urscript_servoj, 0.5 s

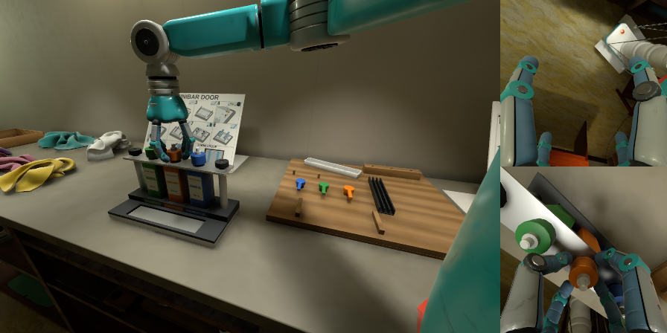R joints 80 47 -77 71 92 -83 -163, 566 -252 956, 0 0 -100, -92 -39 0, 41, tips 0 -27 124, 27 0 123, 0 27 123, -27 0 123. L joints 88 78 -44 114 -61 114 -25, 347 300 1219, 0 0 -100, 0 -100 0, 126, tips 0 73 123, 73 0 123, 0 -73 123, -73 0 123. Torso joints 477. Base. Head -46 23. Camera 141 -66 1106, 64 -66 -39, -72 -70 0
servoj([1.4041, 0.8123, -1.3497, 1.2327, 1.6041, -1.4436, -2.8525]) # right
rq_move(172) # right
set_thumb([0.000, -0.027, 0.124]) # right
set_index([0.027, 0.000, 0.123]) # right
set_middle([0.000, 0.027, 0.123]) # right
set_ring([-0.027, 0.000, 0.123]) # right
servoj([1.5406, 1.3622, -0.7752, 1.9956, -1.0612, 1.9902, -0.4315]) # left
rq_move(0) # left
set_thumb([0.000, 0.073, 0.123]) # left
set_index([0.073, 0.000, 0.123]) # left
set_middle([0.000, -0.073, 0.123]) # left
set_ring([-0.073, 0.000, 0.123]) # left
set_torso([0.477])
set_base([0.000, 0.000, 0.0000])
set_head([-0.7968, 0.4038])

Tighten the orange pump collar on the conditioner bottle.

servoj([1.4041, 0.8112, -1.3483, 1.2296, 1.6067, -1.4457, -2.8367]) # right
rq_move(196) # right
set_thumb([0.000, -0.020, 0.124]) # right
set_index([0.021, 0.000, 0.123]) # right
set_middle([0.000, 0.022, 0.123]) # right
set_ring([-0.021, 0.000, 0.123]) # right
set_head([-0.7938, 0.4031])
